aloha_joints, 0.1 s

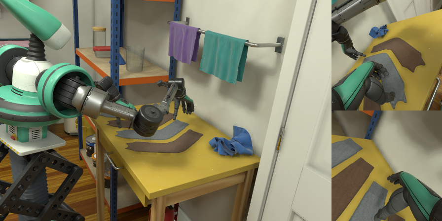R joints 65 48 -48 83 56 -68 18, 643 -288 923, -1 1 -100, 99 13 -1, 96, tips 15 -12 123, 21 106 124, 4 106 125, -13 107 122, -28 104 102. L joints 66 5 -75 109 36 -83 43, 364 -185 910, 1 0 -100, -66 75 -1, 50, tips 15 -14 125, 21 -79 125, 4 -79 125, -12 -80 122, -28 -82 109. Torso joints 237. Base. Camera -516 -1087 1515, 73 57 -38, 63 -77 7
[1.150, 0.087, -1.305, 1.894, 0.626, -1.441, 0.744, 0.52, 0.015, -0.014, 0.125, 0.021, -0.079, 0.125, 0.004, -0.079, 0.125, -0.012, -0.080, 0.122, -0.028, -0.082, 0.109, 1.140, 0.840, -0.841, 1.443, 0.981, -1.178, 0.311, 1.00, 0.015, -0.012, 0.123, 0.021, 0.106, 0.124, 0.004, 0.106, 0.125, -0.013, 0.107, 0.122, -0.028, 0.104, 0.102, 0.237, 0.000, 0.000, 0.000]

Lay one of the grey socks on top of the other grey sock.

[1.149, 0.087, -1.306, 1.893, 0.625, -1.439, 0.743, 0.51, 0.015, -0.014, 0.125, 0.021, -0.079, 0.125, 0.004, -0.079, 0.125, -0.012, -0.080, 0.122, -0.027, -0.081, 0.109, 1.134, 0.841, -0.842, 1.444, 0.979, -1.173, 0.313, 0.85, 0.015, -0.001, 0.124, 0.021, 0.093, 0.125, 0.004, 0.094, 0.125, -0.013, 0.094, 0.122, -0.028, 0.095, 0.106, 0.237, 0.000, 0.000, 0.000]
